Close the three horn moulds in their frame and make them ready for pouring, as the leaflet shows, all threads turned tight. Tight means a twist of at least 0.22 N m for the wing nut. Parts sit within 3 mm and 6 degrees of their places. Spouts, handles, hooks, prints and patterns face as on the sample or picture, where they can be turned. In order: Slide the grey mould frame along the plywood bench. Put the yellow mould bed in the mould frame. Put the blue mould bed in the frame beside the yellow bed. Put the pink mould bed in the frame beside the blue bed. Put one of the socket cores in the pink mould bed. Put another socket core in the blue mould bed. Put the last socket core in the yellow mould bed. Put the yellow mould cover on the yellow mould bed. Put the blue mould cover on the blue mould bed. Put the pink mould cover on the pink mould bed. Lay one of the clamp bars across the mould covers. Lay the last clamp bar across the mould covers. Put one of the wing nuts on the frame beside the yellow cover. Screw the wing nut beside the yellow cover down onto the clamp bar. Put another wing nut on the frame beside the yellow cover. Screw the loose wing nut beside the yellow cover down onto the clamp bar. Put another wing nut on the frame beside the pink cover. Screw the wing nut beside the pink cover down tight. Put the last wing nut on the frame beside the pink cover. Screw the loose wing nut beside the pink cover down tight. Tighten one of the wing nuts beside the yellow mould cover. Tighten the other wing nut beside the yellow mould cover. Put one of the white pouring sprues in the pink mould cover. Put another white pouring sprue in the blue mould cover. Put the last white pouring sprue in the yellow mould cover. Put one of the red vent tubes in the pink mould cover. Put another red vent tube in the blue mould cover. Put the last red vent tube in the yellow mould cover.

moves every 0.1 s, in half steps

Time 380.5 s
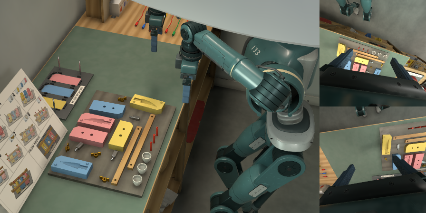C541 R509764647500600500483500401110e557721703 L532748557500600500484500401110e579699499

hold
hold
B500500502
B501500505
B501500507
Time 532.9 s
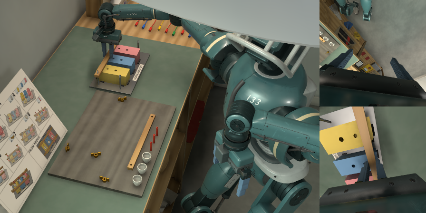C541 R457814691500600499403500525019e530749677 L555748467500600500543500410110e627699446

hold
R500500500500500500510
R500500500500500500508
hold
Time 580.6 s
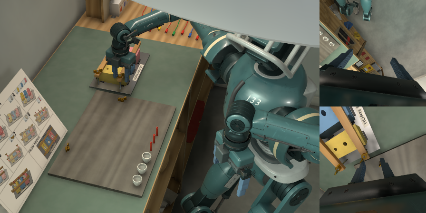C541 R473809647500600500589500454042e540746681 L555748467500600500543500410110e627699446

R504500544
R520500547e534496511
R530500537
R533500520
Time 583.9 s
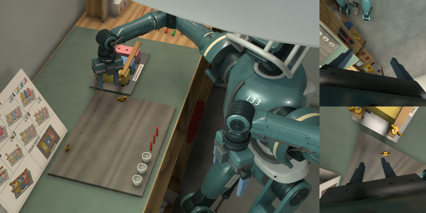C541 R462807629500600500587500549047e523751673 L555748467500600500543500410110e627699446

R476506447499404502500
R475506449499404502500e460504470
R476506452500404500500
R476504452500404500500
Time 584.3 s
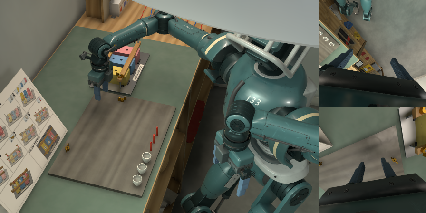C541 R456808618500600500532500595047e514753666 L555748467500600500543500410110e627699446

R478506452500404500500
R476504452499404502500
R476504452499404502500
R478504452500404500500
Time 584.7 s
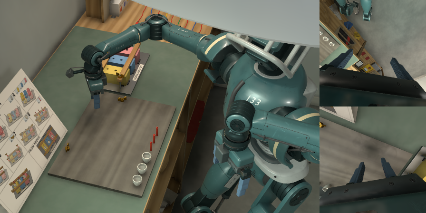C541 R451809607500600500460500592047e507755658 L555748467500600500543500410110e627699446

R477504454500404500500
R477506454500404500500e473502461
R478506452500404500500e474500459
R476504452499404502500e474502458
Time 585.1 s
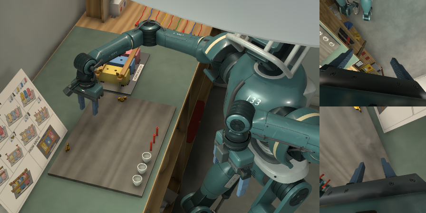C541 R446810597500600500409500542047e500756649 L555748467500600500543500410110e627699446

R477504450499402502500e475500456
R477506450500404500500
R475506449500404500500
R474506447500404500500
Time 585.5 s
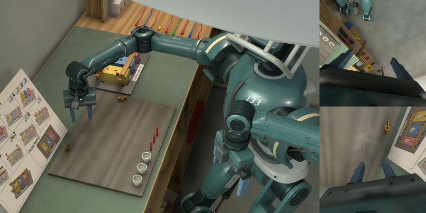C541 R440811585500600500405500470047e494757638 L555748467500600500543500410110e627699446

R474506447500404500500
R473508442499402502500
R470510439499404502500
R468514439500408500500
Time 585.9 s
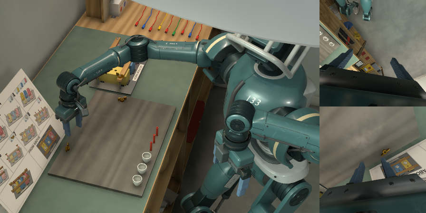C541 R434813573501600500449500414047e490757623 L555748467500600500543500410110e627699446

R476522447500424500500
R482528460499442502500
R489524482499468502500
R497516495
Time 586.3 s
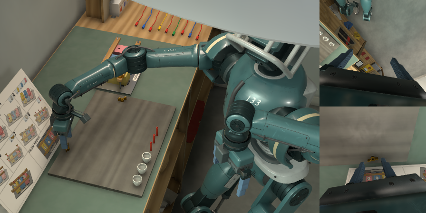C541 R430818564501600500491500400047e489759611 L555748467500600500543500410110e627699446

R500508500
hold
hold
hold
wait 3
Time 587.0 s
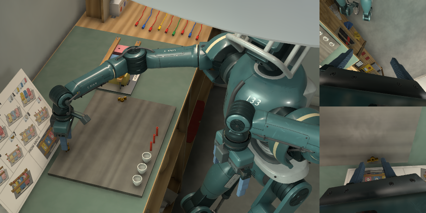C541 R430819564500600499491499400047e489759611 L555748467500600500543500410110e627699446

R500508500502496501500
R500516500502494501500
R500526500
R500528500
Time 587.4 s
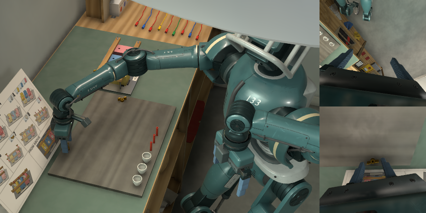C541 R430823564500600500494500400047e489761610 L555748467500600500543500410110e627699446

R500522500
R499514502
hold
hold
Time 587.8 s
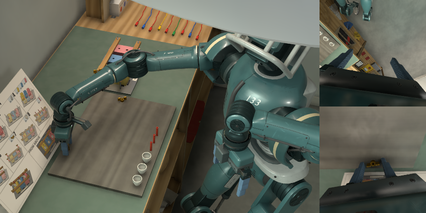C541 R430826564500600500494500400047e489762610 L555748467500600500543500410110e627699446

R501500498500500500460
R501500498500500500460
R500500500500500500460
R500500500500500500464
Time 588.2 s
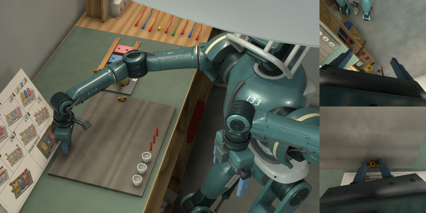C541 R430826564500600500494500400035e489762610 L555748467500600500543500410110e627699446

hold
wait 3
R500490500
R500480500
R499476502
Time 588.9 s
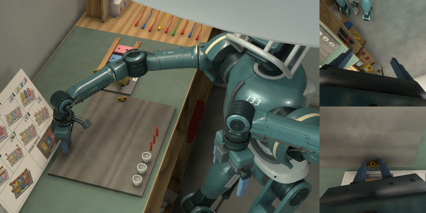C541 R430824564500600500494500400034e489761610 L555748467500600500543500410110e627699446

R499478502
R500486500
hold
hold
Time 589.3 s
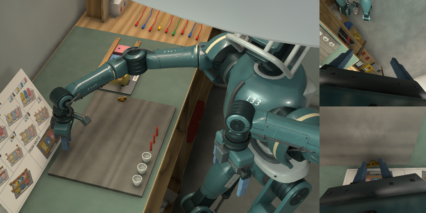C541 R430821564500600500494500400034e489760611 L555748467500600500543500410110e627699446

hold
B496498503
B487491511
B474483521
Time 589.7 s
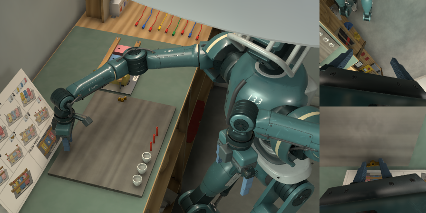C541 R432821564501600501496501400034e490760611 L559748469500600501545500411110e630699449

B463476530
B456471536
B455470536
B460473533
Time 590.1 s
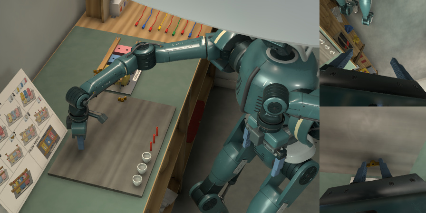C541 R445821566500600500506500400034e496760618 L581748485500600500554500416110e652699471

B468479526
B481488516
B493496506
hold
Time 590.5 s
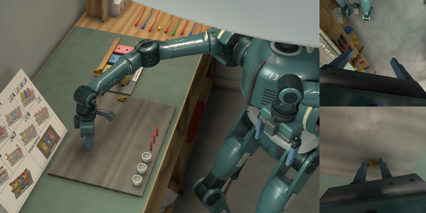C541 R449821567500600500511500401034e499760622 L589748492500600500557500418110e663699484

hold
hold
hold
hold
hold
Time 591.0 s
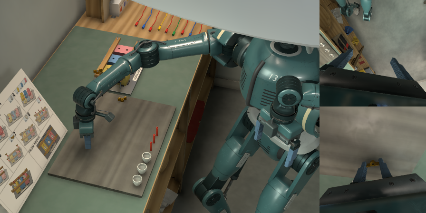C541 R449821566500600500511500401034e499760622 L588748491500600500557500418110e663699483

R499494502
R501488509
R503482528500504500500
R506480553500506500500
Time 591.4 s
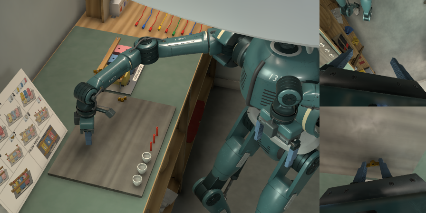C541 R449818571500600501509501400034e499759626 L588748491500600500557500418110e663699483

R508480583500510500500
R511484605501514498500
R512488616499516497500
R513490618499518497500
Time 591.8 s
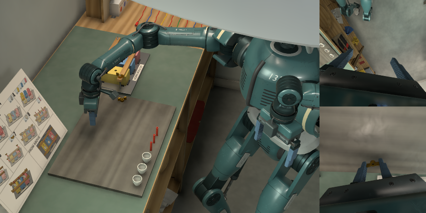C541 R452815594500600500498500400034e500757648 L588748492500600500557500418110e663699483

R513488618500520500500
R512488616500520500500
R512490616501520498500
R512490616501520498500
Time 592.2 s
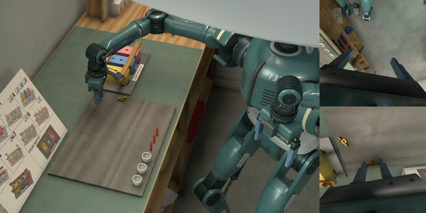C541 R455812620500600500483500402034e508755670 L588748492500600500557500418110e663699483

R511488618500522500500
R511488618500522500500
R511490618501522498500
R512490616501522498500
